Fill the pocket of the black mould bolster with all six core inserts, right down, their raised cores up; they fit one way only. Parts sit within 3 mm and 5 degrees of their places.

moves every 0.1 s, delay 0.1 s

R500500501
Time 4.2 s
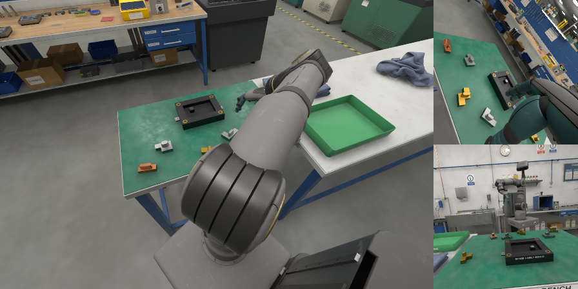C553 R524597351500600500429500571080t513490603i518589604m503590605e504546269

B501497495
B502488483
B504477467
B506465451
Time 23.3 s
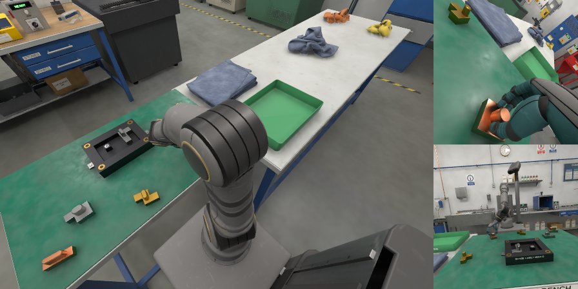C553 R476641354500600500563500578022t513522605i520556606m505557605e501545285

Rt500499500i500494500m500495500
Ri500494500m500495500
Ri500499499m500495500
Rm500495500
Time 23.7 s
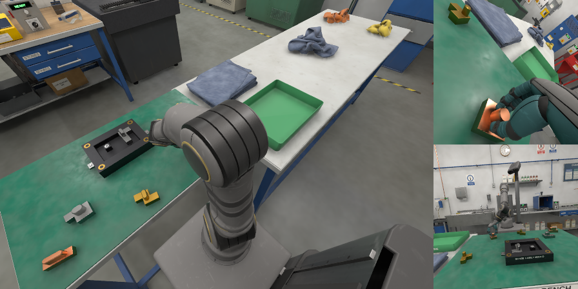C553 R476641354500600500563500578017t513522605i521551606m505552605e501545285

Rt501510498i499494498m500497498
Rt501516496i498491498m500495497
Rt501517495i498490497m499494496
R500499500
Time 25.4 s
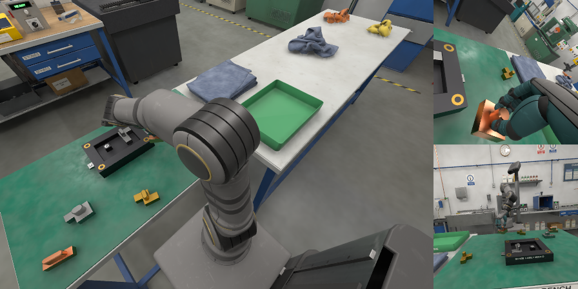C553 R437621359501600499508501600012t512525604i522549606m505550605e496547291

R416499510500462501500
R419499510500464501500e472522544
R432503508500469501500
R452510507501478501500t504520493i496486494
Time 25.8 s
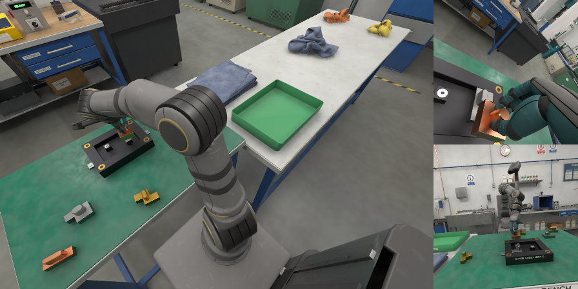C553 R409621362502600499465501594012t512525604i522549606m505550605e486554306

R473517504501487501500
R488520502
R496517501500498501500
hold
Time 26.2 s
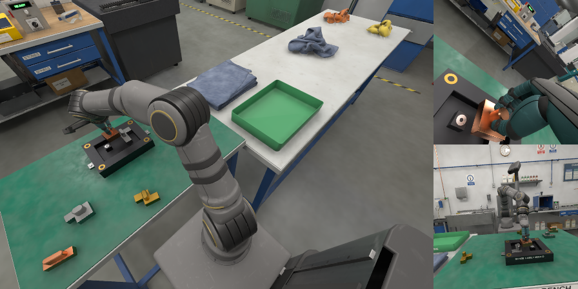C553 R399626363501600500451500587011t512525604i522549606m505550605e483557310

hold
hold
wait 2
Ri495485494m500492497
R502498500
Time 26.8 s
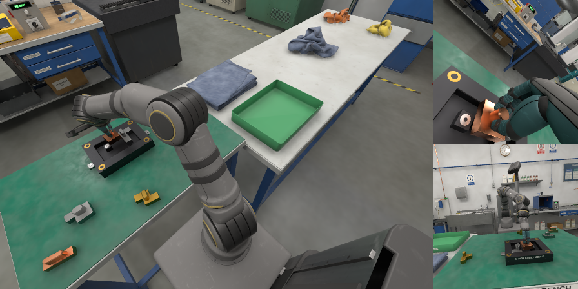C553 R399629363501600500450500587011t512525604i522549606m505550605e482558310

hold
hold
hold
hold
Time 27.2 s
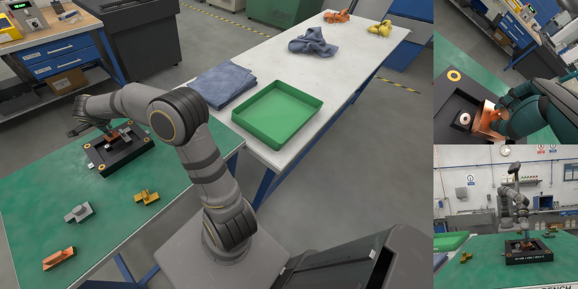C553 R399629363501600500450500587011t512525604i522549606m505550605e482558310

R501499500502503501500
R502499500505506502500
R502499499507509503500
R502499499507509503500t505521493i495484493
R501500499505507502500
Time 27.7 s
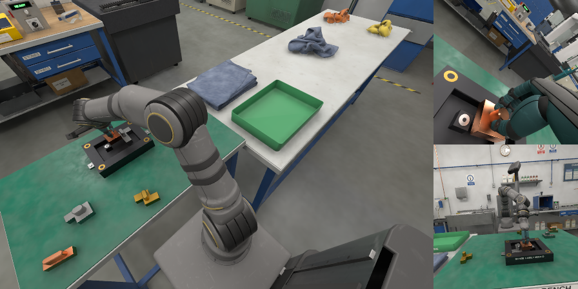C553 R399629363499600506457494590011t512525604i522549606m505550605e481557307

R501500500
R501501500
R501502501
R501503500
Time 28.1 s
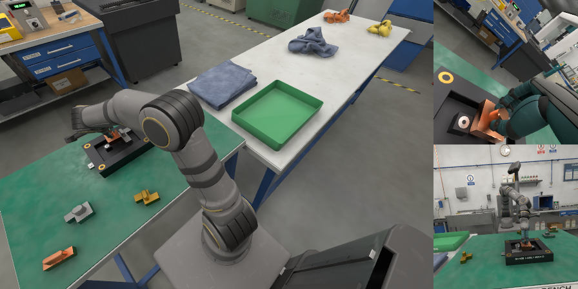C553 R399630363498600509461491592012t514524605i521549606m505549605e480556306

R500503500t503522492m500494497
R500503500
R500504501
R500505501
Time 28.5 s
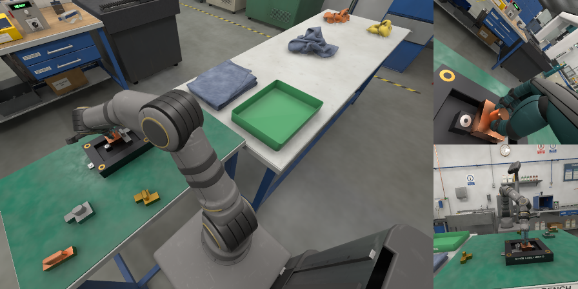C553 R399631363498600509461491592012t513524605i521549606m505550605e480557307

R500504501
R500505501
R499505502
R499505502
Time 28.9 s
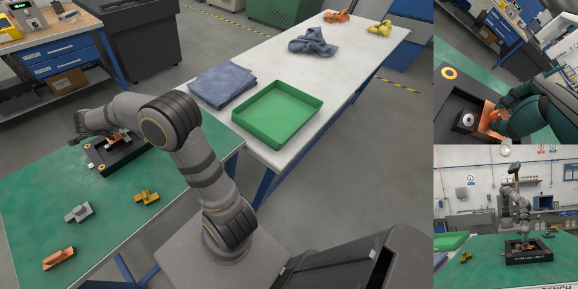C553 R399633363498600509461491592012t513524605i521549606m505550605e479557307

R500503501
R500501501
R500501500t504516495i497488495m500495498
Rt501506499i499496499m500498500
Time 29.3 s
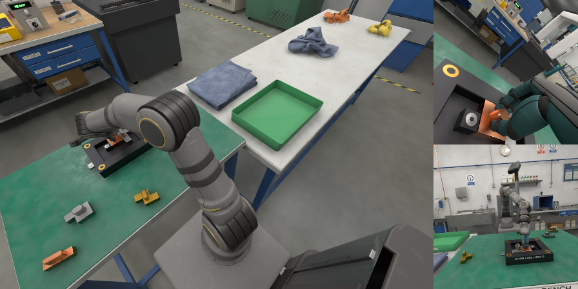C553 R399635363498600509461491592012t512524605i521549606m505550605e478558308

Rt500499500i500501500m500501500
Rt500499500i500501500m500501500
Rt500498500i500502500m500502500
Rt500498500i499502500m500502500
Rt501495499i499507499m500506499
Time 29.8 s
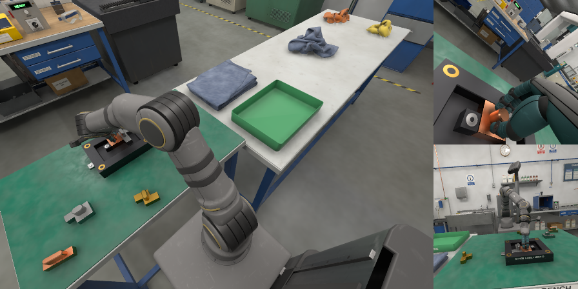C553 R399635363498600509461491592017t512522605i522551606m505552606e478558308

R501500501t501494499i499510499m500508499
Rt501498500i499508500
Ri500504500
hold
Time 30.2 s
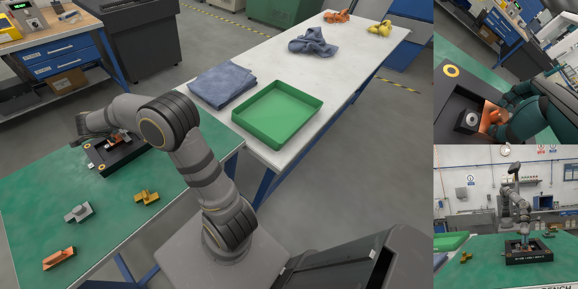C553 R399635364498600509461491592029t513518605i520560606m506560605e478558308

Rt500501500
hold
Ri499500500
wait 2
R500491500
R500482500
R500475500
R501476499t500501500i500499500m500499500
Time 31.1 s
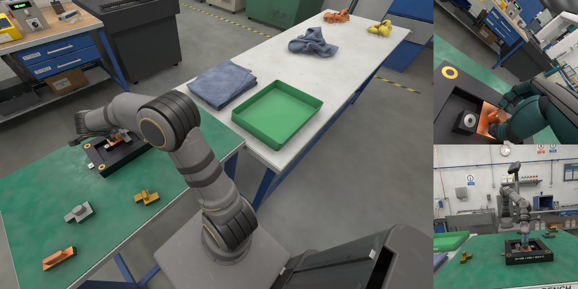C553 R399632363498600509461491592029t513519604i520560605m506560605e479557307

R500483494499499500500t500504500i500498500
R500491486t500501500i500499500
R498497466499498500500
R496499447499497500500
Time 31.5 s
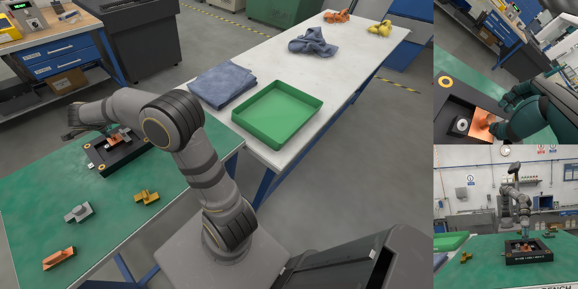C553 R399627361497600508460491591026t513521604i520559605m505559605e481555304

R495499431498496499500
R495500425498496499500
R496500422497496499500
R495500421497496499500
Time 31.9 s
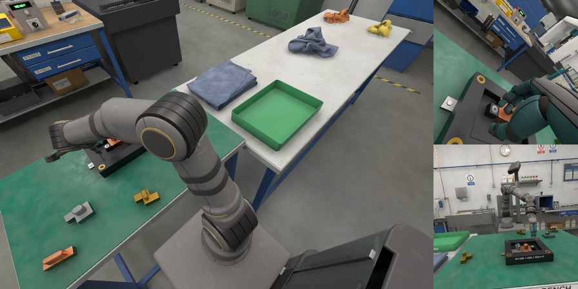C553 R397627338498600507456493590026t513520605i520559605m505559605e483551295

R496500422497496499500e502496484
R495500422498496499500
R495500422498496499500
R495500421498496499500
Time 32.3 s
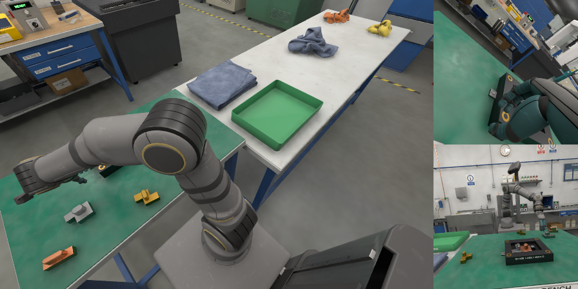C553 R396626314498600504453495588026t513520605i520559605m506559605e484550291

R495500421497496499500
R495501422497496499500
R495506425497496499500
R496511431498496499500
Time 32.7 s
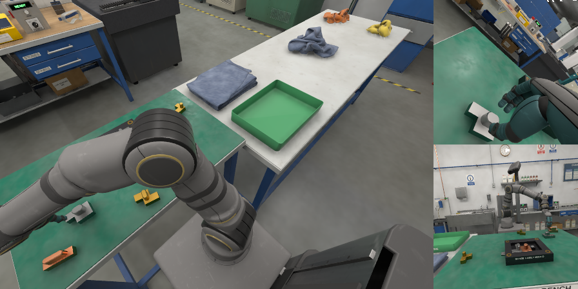C553 R394627283499600502448498585026t513520605i520559605m506559605e478552286

R497516447498497499500
R498516466
R499512484499499500500
hold
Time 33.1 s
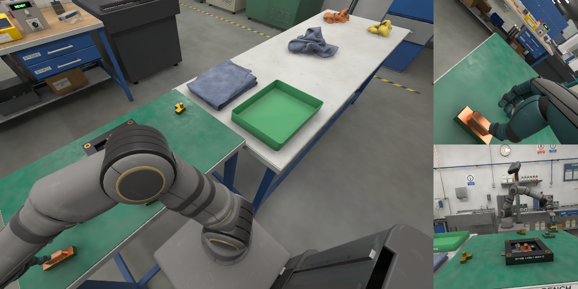C552 R393632265500600500445500584026t513520605i520559605m506559605e471555283

hold
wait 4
R500499502
hold
hold
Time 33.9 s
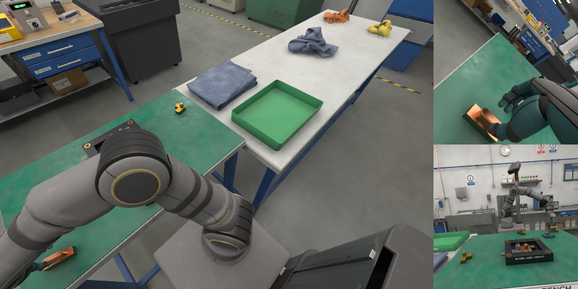C553 R393633264500600500445500583026t513520605i520559605m506559605e471555283

R500508502
R500517502
R500522502
R500520501t500503500i500497500m500498500
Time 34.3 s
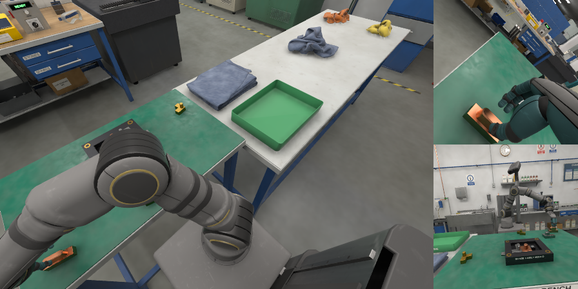C553 R393636265500600500445500584026t513520605i520559605m506559605e469556283

R500512501t500505500i500495500m500496500
R501506501i500495500m500496500
Rt500504500i500495500m500496500
Rt500504500i500495500m500496500
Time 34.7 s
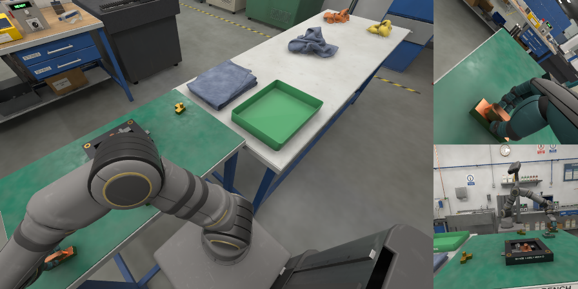C553 R393640265500600500445500583019t513524605i520555605m505556605e468557283

Rt500504500i500495500m500496500
Rt500502500i500494500m500496500
Rt500499500i500494500m500496501
Ri500499499m500496500
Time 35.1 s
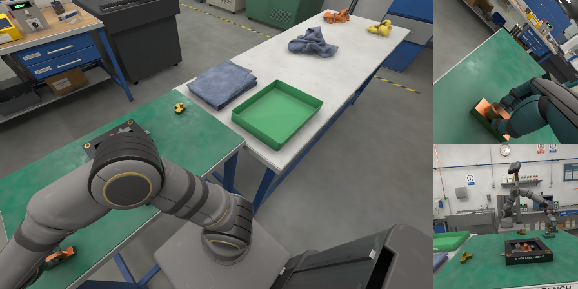C553 R393640265500600500445500583011t513526605i520549606m505551605e468557283

Ri500500499m500495500
Rm500494499
Rt500506499i499495499m500498499
Rt501514496i499492498m499496497
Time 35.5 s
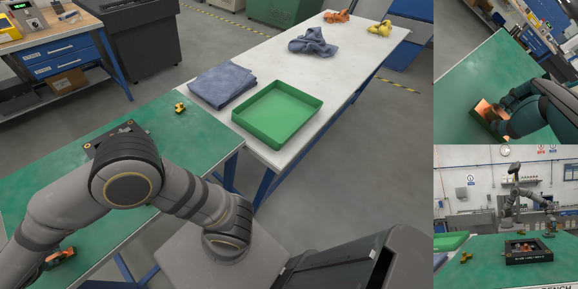C553 R393640265500600500445500583011t513524605i520549605m506547606e468557283

Rt502521493i498490497m499493496
Rm499492496
R500498501i498490496
R500495501i498489496
R500487501
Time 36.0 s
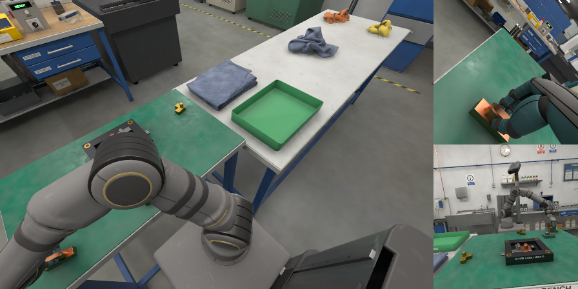C553 R393640265500600500445500583008t513527605i520547606m505547605e468557283

R501476502
R502464508500502500500
R504455517500506500500e519488505
R508456536500513500500
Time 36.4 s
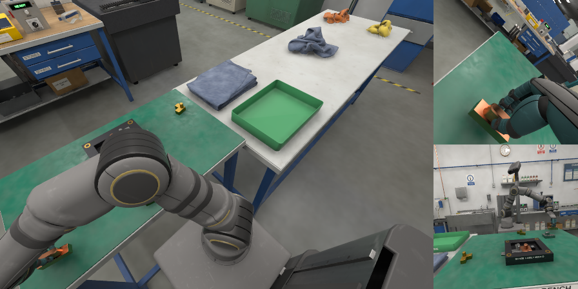C552 R393630267500600500447500585008t513526605i520547606m505547605e473554283

R513462556500521500500
R517476573500527500500
R519488580500530500500
R520496583500532499500
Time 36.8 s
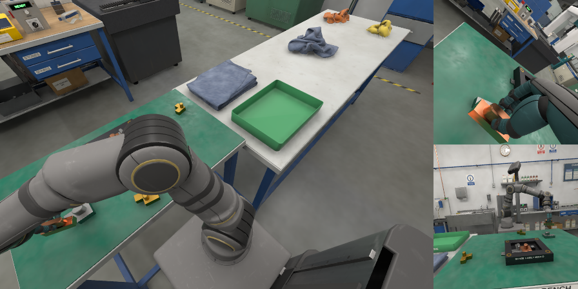C553 R398621288499600500472500596008t513526605i520547606m505547605e480551286

R520499583500532499500
R520499584500532500500
R519499583500531500500
R520499583500532500500
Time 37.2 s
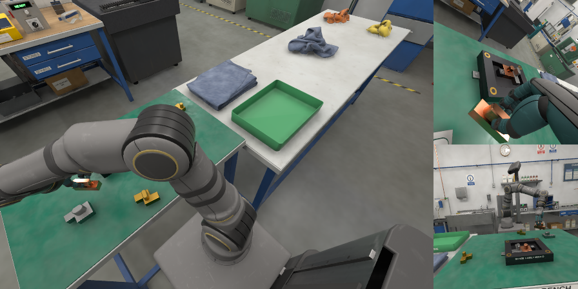C553 R403621313500600499505501600008t513526605i520547606m505547605e480551290

R519498583500532500500
R520498583501532500500e485517531
R519498583501531500500
R519499580501530500500
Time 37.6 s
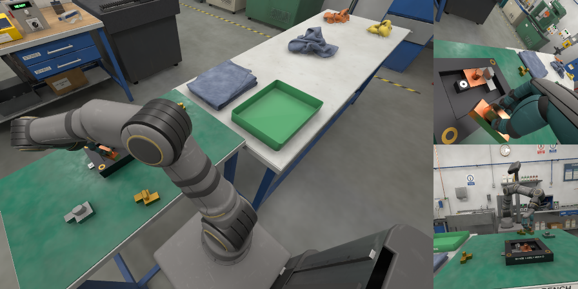C553 R410621341500600499543501591008t513526605i520547606m505547605e477555298

R518500574501528500500
R514506556501521500500
R509513537500514500500
R504518518
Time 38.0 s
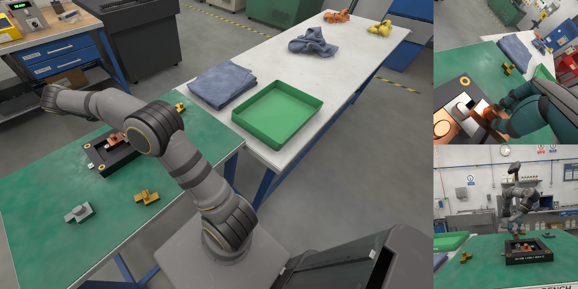C553 R415622365500600500568500573008t513527605i520547606m505547605e470565309

R502519507
R501513501
hold
hold
